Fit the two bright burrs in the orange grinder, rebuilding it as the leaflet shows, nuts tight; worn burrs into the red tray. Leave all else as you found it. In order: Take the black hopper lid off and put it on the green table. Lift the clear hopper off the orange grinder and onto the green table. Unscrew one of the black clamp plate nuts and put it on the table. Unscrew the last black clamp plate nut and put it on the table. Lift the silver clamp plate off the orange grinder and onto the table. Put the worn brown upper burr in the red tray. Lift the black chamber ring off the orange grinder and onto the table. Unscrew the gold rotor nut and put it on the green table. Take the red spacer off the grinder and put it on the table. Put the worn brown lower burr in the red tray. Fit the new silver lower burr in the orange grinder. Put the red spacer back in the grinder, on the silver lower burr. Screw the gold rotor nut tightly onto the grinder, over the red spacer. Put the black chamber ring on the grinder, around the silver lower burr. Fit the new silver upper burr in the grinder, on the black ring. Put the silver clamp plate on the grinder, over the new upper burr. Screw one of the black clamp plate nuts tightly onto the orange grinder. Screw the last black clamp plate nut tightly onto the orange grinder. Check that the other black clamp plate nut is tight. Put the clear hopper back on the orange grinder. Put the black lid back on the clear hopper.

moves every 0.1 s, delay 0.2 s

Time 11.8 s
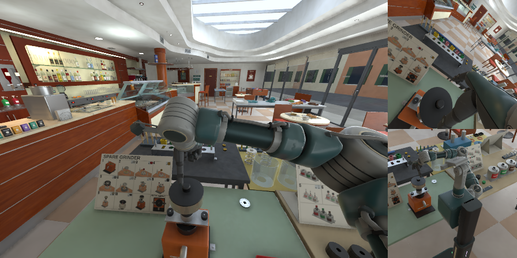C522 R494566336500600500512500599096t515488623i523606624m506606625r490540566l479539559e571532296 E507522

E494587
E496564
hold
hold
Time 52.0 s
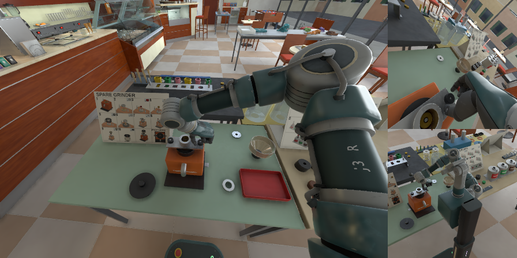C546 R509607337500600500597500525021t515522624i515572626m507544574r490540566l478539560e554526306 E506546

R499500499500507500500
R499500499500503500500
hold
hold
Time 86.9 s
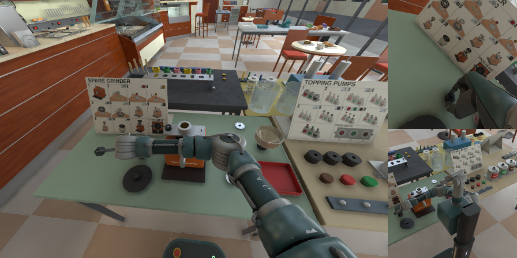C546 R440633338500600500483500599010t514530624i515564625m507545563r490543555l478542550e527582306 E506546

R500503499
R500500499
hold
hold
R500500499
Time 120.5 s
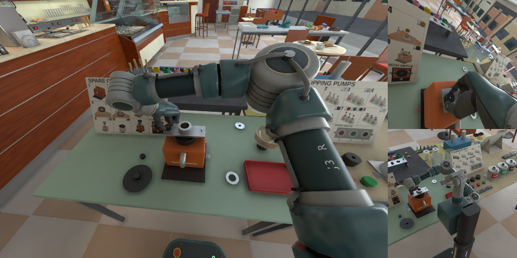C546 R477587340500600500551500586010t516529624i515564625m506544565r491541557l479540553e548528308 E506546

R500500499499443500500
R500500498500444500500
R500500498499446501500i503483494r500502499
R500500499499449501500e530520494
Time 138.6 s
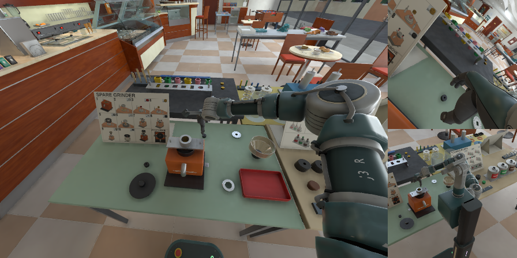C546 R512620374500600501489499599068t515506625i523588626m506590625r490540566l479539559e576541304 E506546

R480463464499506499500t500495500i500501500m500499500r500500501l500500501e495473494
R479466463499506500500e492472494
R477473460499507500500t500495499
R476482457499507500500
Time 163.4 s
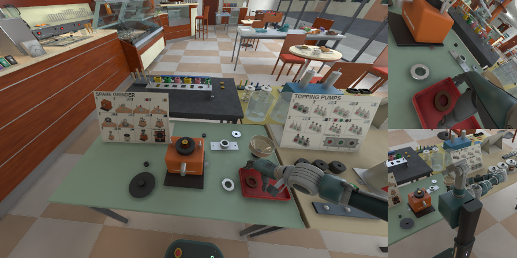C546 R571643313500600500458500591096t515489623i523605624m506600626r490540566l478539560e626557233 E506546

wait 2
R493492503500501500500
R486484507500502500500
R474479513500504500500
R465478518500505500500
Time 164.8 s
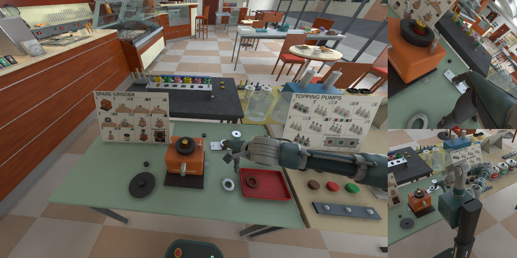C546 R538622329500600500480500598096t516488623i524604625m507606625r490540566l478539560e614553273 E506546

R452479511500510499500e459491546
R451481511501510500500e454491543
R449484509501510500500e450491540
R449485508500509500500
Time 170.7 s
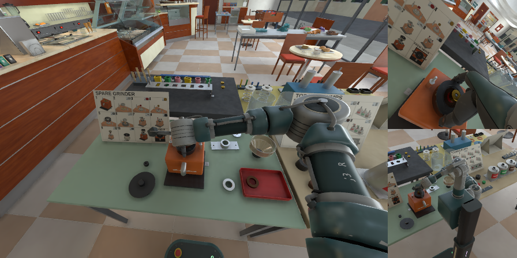C546 R493615339500600500510500600089t515495624i524602625m506596625r490540566l478539560e572551307 E506546

R499497500m500489500r500500497l501501497
R499488500
R499475501t500523500r500500497
R499462500i500492502r500500497l500500498e504476497
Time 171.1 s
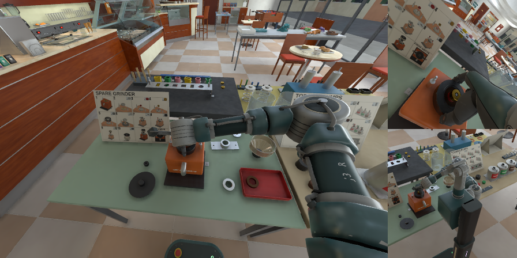C546 R493615339500600500510500600083t515500625i523599626m506598625r490540562l479539556e572550307 E506546

R500456499
R501458501r500501497l500500498
R505469506
R512484515
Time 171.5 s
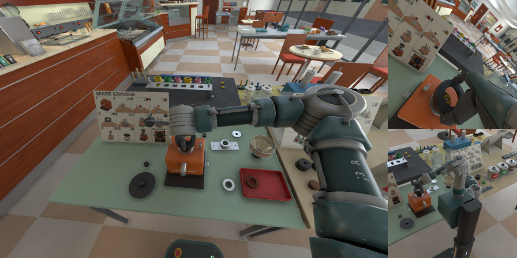C546 R493600339500600501510499600084t515500625i524600626m506598625r490540559l479540553e573541306 E506546

R520499523r499501499l500501499
R527510531
R531516537e520511492
R532521538r500502499l500501499e517513493
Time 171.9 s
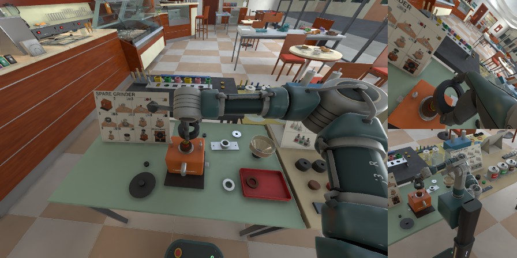C546 R499595346500600500510500600084t515500625i524600626m506598625r490541557l479540552e579542303 E506546

R531524537e514514494
R530528536e512518495
R530530535e508520497
R530531534e507519497
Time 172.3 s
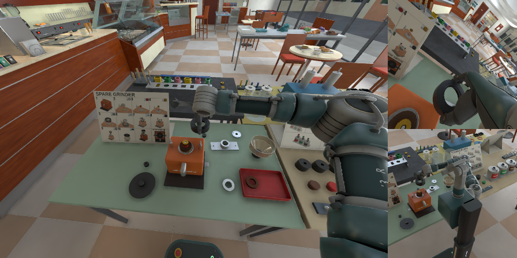C546 R513604362500600500510500600084t515500625i524600626m506598625r490543556l478542551e585547300 E506546

R529532534e503518499
R528532534e500518500
R528531535e496519502
R529530535e493519503
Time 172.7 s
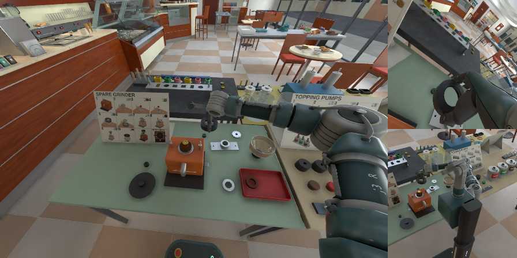C546 R525618376500600500510500600084t515500625i524600626m506598625r490543556l478542551e586555300 E506546

R527531533e491520503
R523535527e487522506
R516537520e486523505
R508537511e486523504
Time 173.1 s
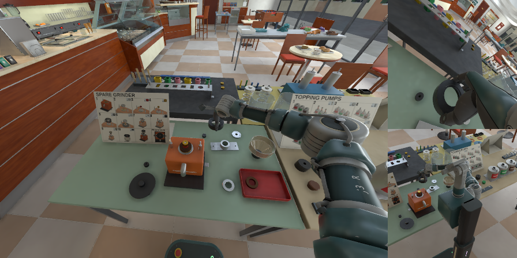C546 R538631390500600500510500600084t515500625i524600626m506598625r490543556l478542551e583563301 E506546

R502536504e487522503
R498528500t501522500i498490502e490517501
R498517499
R498507499
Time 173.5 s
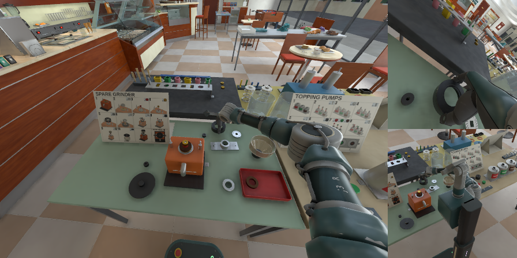C546 R542646395500600500510500600084t515500625i524600626m506598625r490543556l478542551e578571302 E506546

hold
hold
hold
R499500498
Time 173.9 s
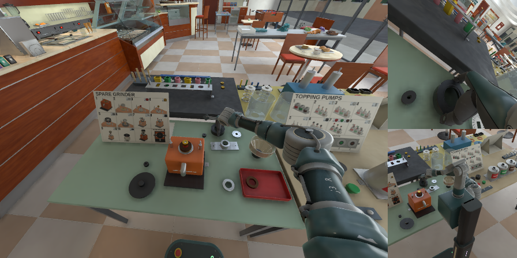C546 R542649395500600500510500600084t515500625i523600626m506598625r490543556l478542551e577572302 E506546

R499501498
R499502499
R499502499
R499503499
R499503498
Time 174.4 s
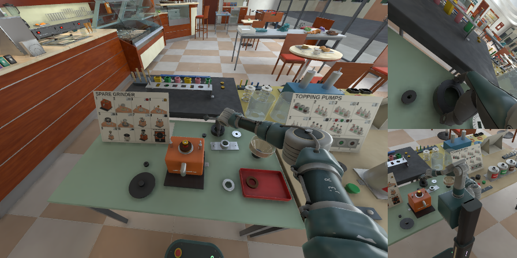C546 R542650395500600500510500600084t515500625i523600626m506598625r490543556l478542551e577573302 E506546

R499503499
R499499499
hold
hold
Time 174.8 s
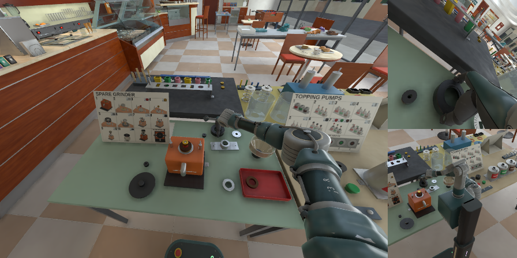C546 R542651395500600501510499600084t515500625i523600626m506598625r490543556l478542551e577573302 E506546

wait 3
Rt500518500i500492501m501491500
R499499498500501500500t500507501i500497501m500496501
Rt500499500i500501500m500501500
R499499499500499500500t500499500i499502500
R499495499t500499500i499501500m500502500
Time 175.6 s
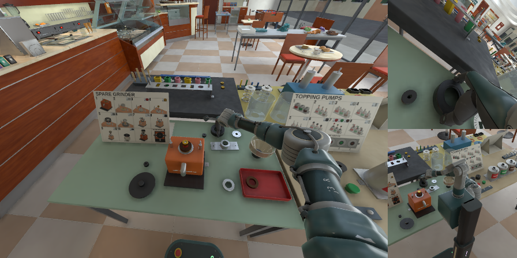C546 R542651395500600500510500599085t515499624i524601626m506599626r490543556l478542551e577573302 E506546

R499491499t500499501i500501500m500503500
R499486499t500495500i500501500m500505500r500500501l500500501
R499485499t501491498i501503499m500506499r500498504l500499504
R499485499m500504500r500499503l500499503
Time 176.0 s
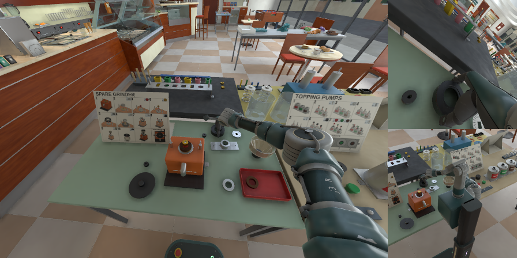C546 R542649395500600500509500600091t514496625i523602625m506601626r490543556l478542551e578572302 E506546

R499488499r500498506l501498505
R499493499t500498500i500502499m500501500r500499505l500499503
Rr500500504l500500503
Rr500500502l500500502
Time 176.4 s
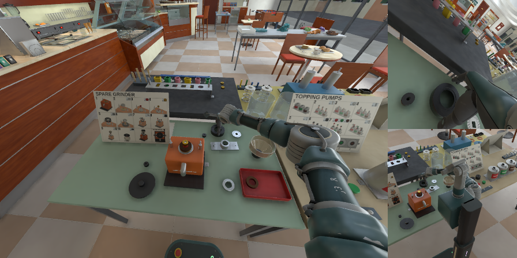C546 R542644395500600500509500600096t515488623i524604625m506606626r490541561l478540555e579570302 E506546

Rr500500502
R499499498l501500501
Rl501500501
Ri499504499m500493500r500500501
Ri496504498m499467494
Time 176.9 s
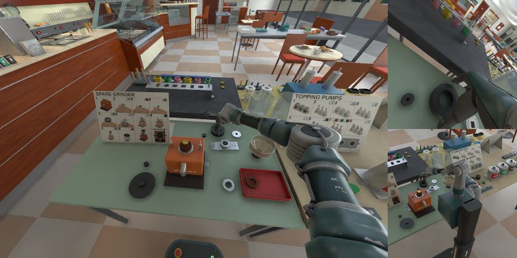C546 R542643395500600500509500600096t515488623i523601626m506606625r490540565l478540558e580569302 E506546

Ri494504498m499444473l500499501
Ri493502499m500448457
Rm502470460
hold
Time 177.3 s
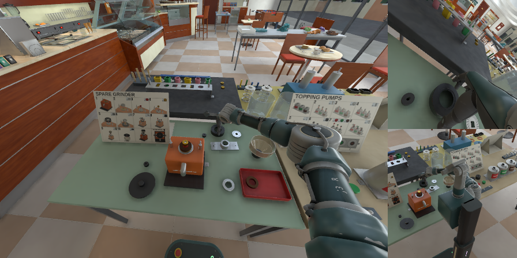C546 R542643395500600500509500600081t515488623i519605624m504561611r490540566l479539559e580569302 E506546

Rm500498492
Rm500499494
R499498499t500502501i500497501
R499488499t500508502i500492502m500500497
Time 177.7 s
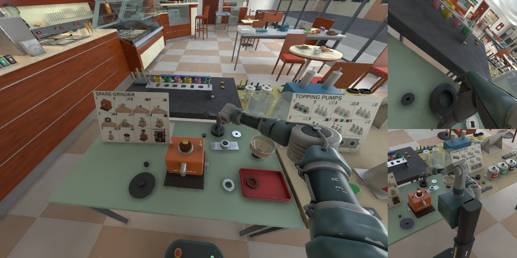C546 R542643395500600500509500600072t515488623i515606624m506544578r490540566l479539560e580569302 E506546

R498476498t500512501i500489501
R495466494500502500500t500514501i500486501e506481500
R490463488500506500500t500510500i500488500
R480465478500512500500i500487500
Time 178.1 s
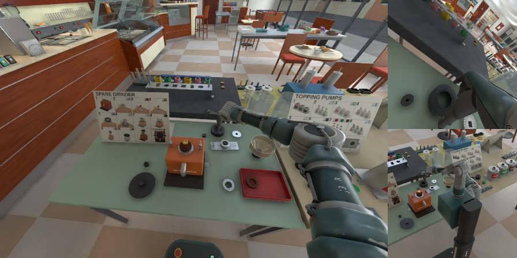C546 R541637395500600500510500600059t515496624i515596625m506543575r490540566l479539560e582565301 E506546

R472470468499518500500i500488500
R467474461499524499500t500501498i500488500
R465475459499529499500t500506499i500494500e480485511
R464475459500532499500t500510500i500495500e474486513
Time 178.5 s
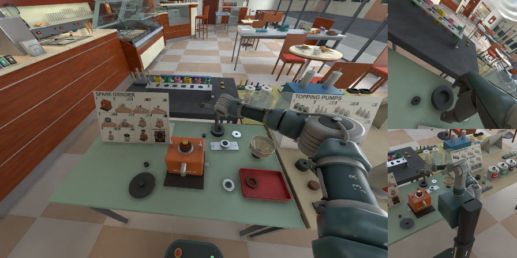C546 R533624385500600500529500596043t515504625i515580625m506543575r490540566l479539560e582558302 E506546

R464475459500533500500t500511500i500496500e468490515
R464476458499534500500t500511500
R464476458499535500500t500501500i500496500
R463477458498534499500t501507499i501489498m500500498r500500498l500501498
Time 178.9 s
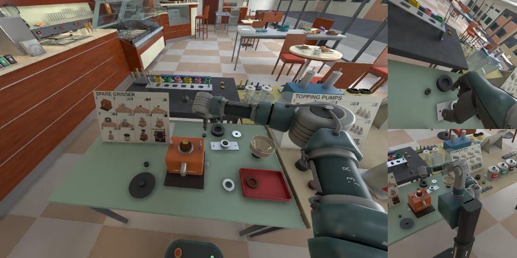C546 R519614369499600501567499574029t515515625i515574625m506543575r490540566l479539560e571554307 E506546

R463477458498533499500t500502500i499500500m500501500r500499500l501500500
R464478458499531499500t500506499i500497499m500500499r500499500
R466479460499528499500t499501500i499506501m500500501r500500501l500500501e457445500
R471484466499522499500e464457498
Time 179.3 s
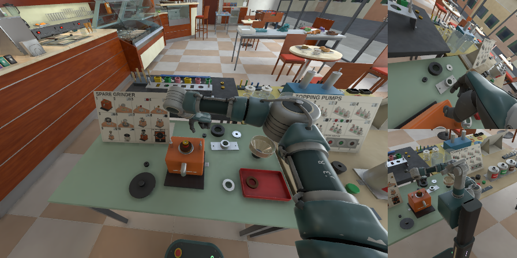C546 R505605352500600501593500536021t515520624i515568625m506544574r490540565l479539559e554550311 E506546

R477492473499515500500e474480498
R485504483499509500500i500501500
R492511491
R496509495499502501500
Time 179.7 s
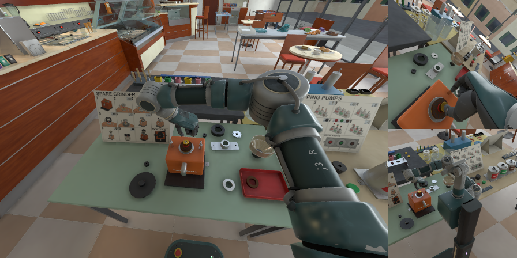C546 R495599340500600501600500509022t515521624i515572626m506543574r490540566l478539559e543538311 E506546

R498504497
hold
hold
hold
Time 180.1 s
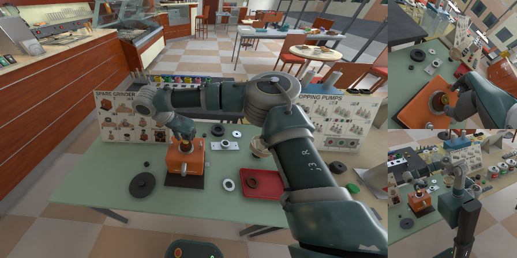C546 R493603338500600500600500506022t515521624i515572625m506543574r490540566l478539559e543540311 E506546

R500501500
R500504500
R500505500
R499505500
R499504499
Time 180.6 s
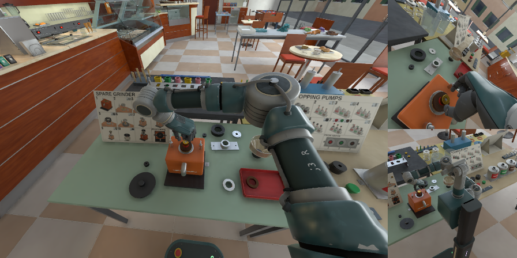C546 R493604339500600500600500506022t515521624i515572625m506543574r490540566l478539559e543541311 E506546

R499505499
R500505499
R500505499
R500504499
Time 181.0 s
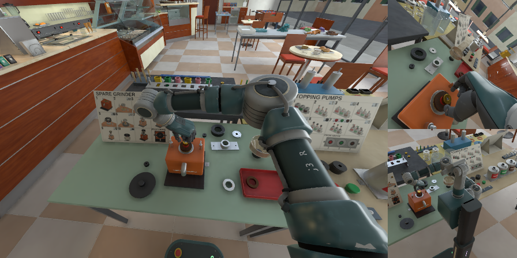C546 R493606339500600500600500506022t515521624i515572625m506543574r490540566l478539559e542542311 E506546

R499504499e500507501
R499505499e501510501
R499505499e501511501
R500505499e500508501
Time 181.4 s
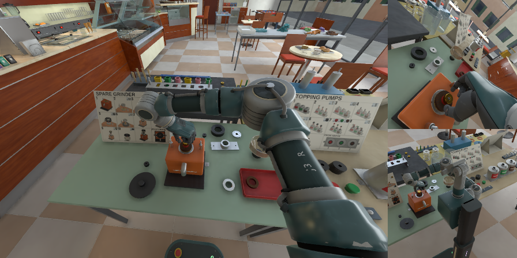C546 R493608339500600500600500506022t515521624i515572625m506543574r490540566l478539559e543544312 E506546

R500504499e499505501
Re499504501
hold
hold
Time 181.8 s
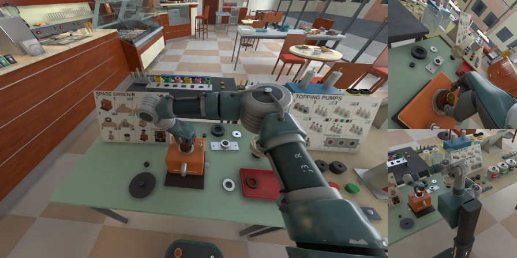C546 R493610339500600500600500506022t515521624i515572625m506543574r490540566l478539559e543547312 E506546

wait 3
R499500498t501505500i500495500
Rt500511500i500489500
R499500498t500511500i500488500
Rt500502500i500498500
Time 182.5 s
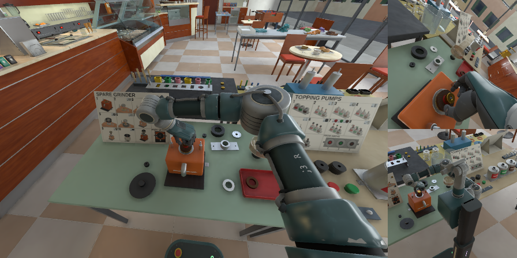C546 R493611339500600500600500506019t515523624i515570625m506543574r490540566l478539559e543548312 E506546

Rt501510497i502490496m500500499r500500499l501500499
Rt502524491i504476490m500500497r500500497l501500497
Rt504536483i506465482
Rm500500497r500500497
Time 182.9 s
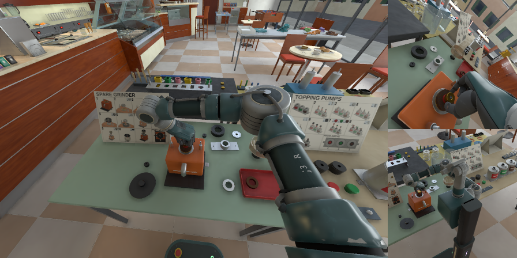C546 R493611339500600500600500506010t515529624i516564625m506544574r490540565l479539559e543548312 E506546

Rt505536483i507465482m500500497r500500497l500500498
R500499499500498499500t505535484m500500497l501500498
R500499499500488500500m500500497r500500497l501501498e502491499
R500499499500476500500m500500497r500500497l500501498e505476497
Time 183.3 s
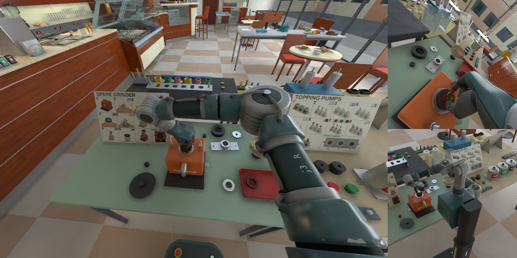C546 R493611339500600500600500506008t515531624i516563625m506544570r490540562l479539556e543548312 E506546

R501499499500461500500e510463494
R501500499500449500500m500500497r500501497l500500498e522464492
R501500499500443501500e536482493
R501500499500442501500m500500497l500501498
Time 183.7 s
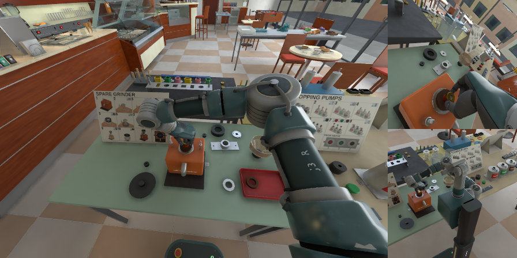C546 R493610339500600500589500546008t516530624i515563625m506544567r490540559l479540553e547535310 E506546

R501500500500442501500
R500500499500444500500t502535483m500501498r499501499e548496487
R500500499500454500500
R500500499500466501500
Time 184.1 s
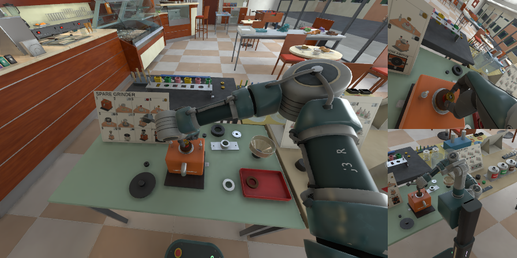C546 R493610339500600500527500596008t518530624i515563625m506544563r491541557l478541551e566532306 E506546

R500500499500480501500t501535484r500502499
hold
hold
hold
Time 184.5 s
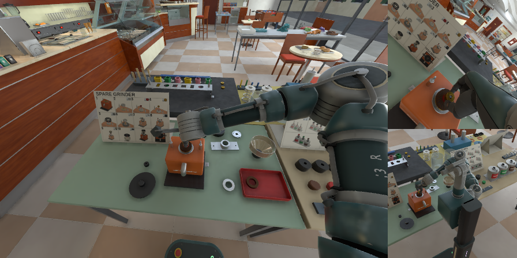C546 R493610339500600500485500599008t518531624i515563625m506545563r490542556l478541551e574533303 E506546

R500500499500489500500t499530487i506469486e508498496
R499500499499476500500t498526490i505473489
R500500499499466500500t497523491i504475490
R500501499499461501500t498520493i504477491e518493488
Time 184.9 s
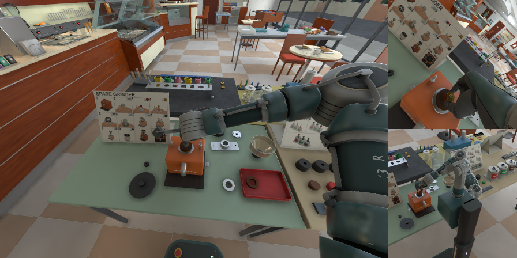C546 R493610339501600501474500597008t517531624i515564625m506545563r490543556l478541551e577532301 E506546

R500500499499460501500t498518494i504478492
R500500500499464500500t499517495i504479493
R500500500500468500500t499516495
R500500500500470501500i503480493e511523501
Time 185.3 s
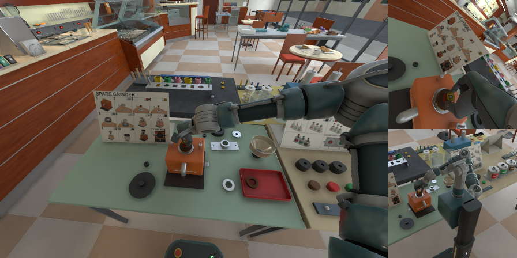C546 R493610339501600500433500574008t516531623i515565625m506545563r490543556l478541551e582529298 E506546

R499500500499469501500t500516495e514545504
R499500500499465501500e511561506
R498499500499462501500e501565508
R498499500499457500500t500516495e488560510
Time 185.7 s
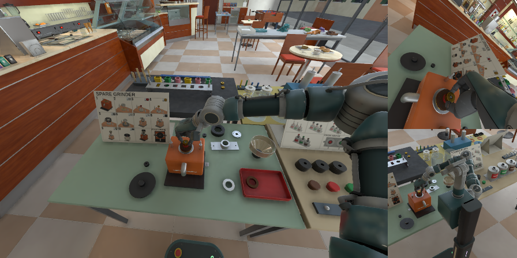C546 R493610339501600501405500532009t515530624i515564625m506545563r490543556l478541551e587543299 E506546

R499499500499450500500
R499499500499444500500
R499499500499442500500i503481494
R498499499499442500500e445499521
